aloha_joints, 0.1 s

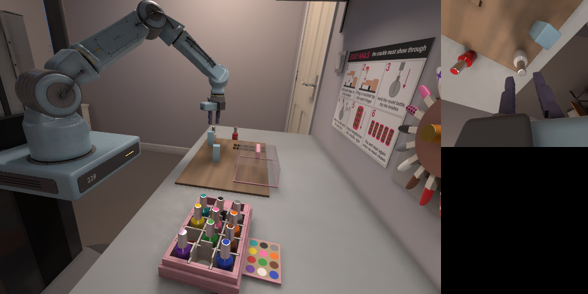R joints -70 52 -32 87 16 60 56, 430 448 101, 0 -1 -100, -71 -71 1, 27. Torso joints 495. Base. Camera 604 -494 342, -14 92 -36, 98 18 6
[-1.218, 0.902, -0.559, 1.520, 0.273, 1.039, 0.983, 0.38, 0.495, 0.000, 0.000, 0.000]

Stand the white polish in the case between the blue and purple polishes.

[-1.216, 0.905, -0.556, 1.522, 0.277, 1.033, 0.982, 0.38, 0.495, 0.000, 0.000, 0.000]
